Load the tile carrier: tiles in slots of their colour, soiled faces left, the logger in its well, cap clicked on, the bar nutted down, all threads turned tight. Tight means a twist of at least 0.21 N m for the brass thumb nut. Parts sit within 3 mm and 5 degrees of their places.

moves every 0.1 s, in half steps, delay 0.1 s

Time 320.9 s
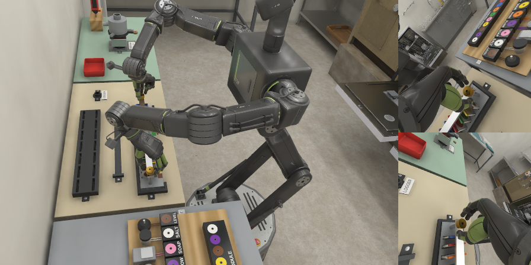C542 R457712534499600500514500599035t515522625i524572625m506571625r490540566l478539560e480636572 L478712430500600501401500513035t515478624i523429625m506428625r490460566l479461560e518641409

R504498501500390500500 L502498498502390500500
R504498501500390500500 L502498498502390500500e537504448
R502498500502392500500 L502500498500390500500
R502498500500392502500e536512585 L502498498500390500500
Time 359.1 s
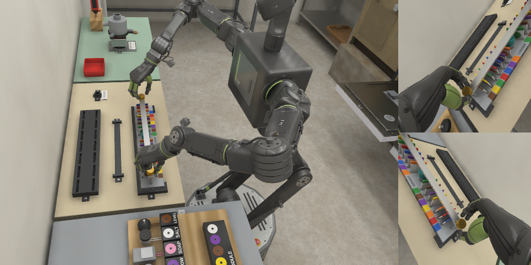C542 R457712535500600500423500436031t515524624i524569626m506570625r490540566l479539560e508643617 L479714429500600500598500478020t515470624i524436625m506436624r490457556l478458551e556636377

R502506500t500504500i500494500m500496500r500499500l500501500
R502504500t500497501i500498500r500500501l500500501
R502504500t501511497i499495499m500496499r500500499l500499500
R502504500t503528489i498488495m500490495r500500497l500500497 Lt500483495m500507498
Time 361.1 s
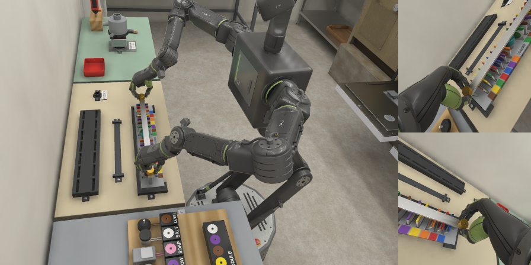C542 R458714534499600500400499498017t507531623i524561624m507566625r490542556l478542551e497643607 L479714429500600501597500478020t515470624i524436625m506435625r490457556l478458551e556636377

Rt514521493i498492497m499488495
Rt506508498i499497499m500495498
Rt499499500i500501500m500501500
R499498506502500498500t500497500i500503500m500503500
R499496506502494498500t500495500i500505500m500504500
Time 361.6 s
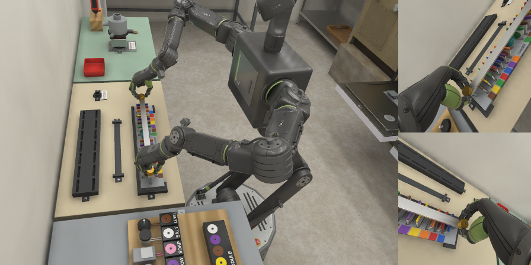C542 R458714534499600500400499498021t506530623i525563624m507568625r490543556l478542551e497643607 L479714429500600501597500478020t515470624i524436625m506435625r490457556l478458551e556636377

R501496504500482500500t504491500i499508500m500506500r500499502l500499501
R502496502500466500500t506493501i499508500m500502500r500498506l501498505
R502494500500444500500t506496502i499504501m500500501r500499505l500498504e536496534
R502494500500428500500t504499501l501499506
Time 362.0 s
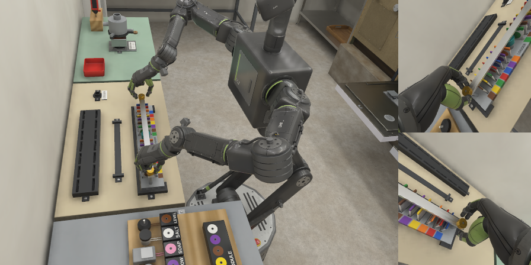C542 R457714535500600501402500478036t511522623i524572625m507573625r490541560l478540554e500644611 L479714429500600500598500478020t515470624i524436625m506435625r490457556l478458551e556636377

R500492500498436502500t503501500r500499505
R500494500498452502500t502501500r500499505l501499503
R500494498500468502500r500499503
R502496498500484500500r500500501l500500501
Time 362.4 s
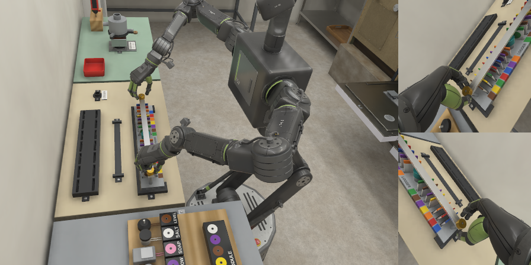C542 R457713535499600500421500439035t515522624i524572625m507572626r490540565l479539559e507643617 L479714429500600500598500478020t515470624i524436625m506435625r490457556l478458551e556636377

R502496500500494500500
hold
hold
hold
R502500498t500510500i500489500m500489500
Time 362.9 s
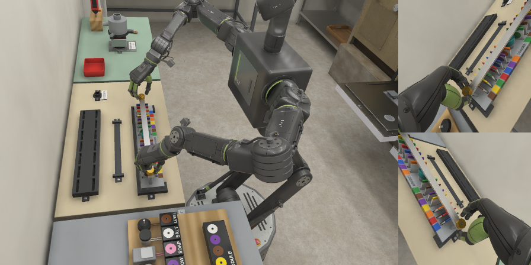C542 R457712535499600500424499436035t515522624i524572625m507572626r490540566l479539560e508643617 L479714429500600500598500478020t515470624i524436625m506435625r490457556l478458551e556636377

R502504498t501505499i499497499m499497499
R502506498t502518495i499491497m499491496r500501498l500500498
R504506499t500505499i499496499m500496499r500501500l501500500
R502504498t502519495i499488498m500489497r500500499l500500499
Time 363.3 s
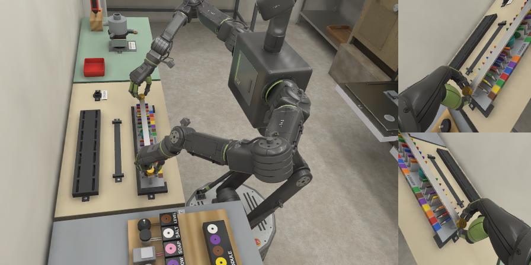C542 R457713535499600500424499435021t515529623i524566624m506565624r490540565l478539559e508643617 L479714429500600500598500478020t515470624i524436625m506435625r490457556l478458551e556636377

Rt504533486i498481494m499482493r500500497l500500497
R504504499502502498500t505538482i497479493m499481491l501500497
R504504499500504498500t505538482r500500497
R504504499500506500500r500500497l501501498 Lt499484495i499508498
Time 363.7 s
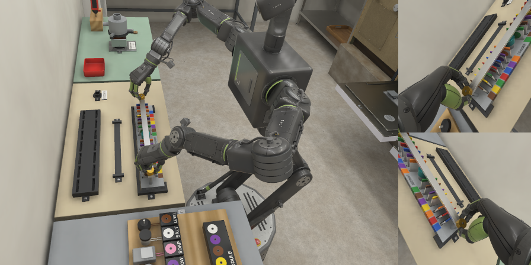C542 R457713535499600500423500436019t514530623i524564625m506563624r490540562l479539556e507643617 L479714429500600500598500478020t515470624i524436625m506435625r490457556l478458551e556636377

R504504499500510500500t506536484i497481493m499483493l500500498
R504504499500520498500t506533485i497482493m499484493r500500497l500500498
R504504499502530498500t506531487i497484494m499485493r500501497l500500498
R502504498502540500500t507528489i498485495m500486494l500501498
